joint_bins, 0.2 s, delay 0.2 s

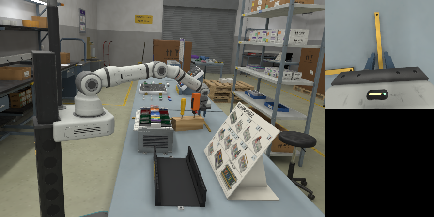R joints -2 76 42 26 47 100, 866 105 28, 28 34 -90, 90 -41 13, 26. Torso joints 594. Base. Camera -250 -1379 549, 46 85 -26, 88 -46 5

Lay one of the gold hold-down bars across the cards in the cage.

128 130 127 128 127 128 60 128 128 128 128
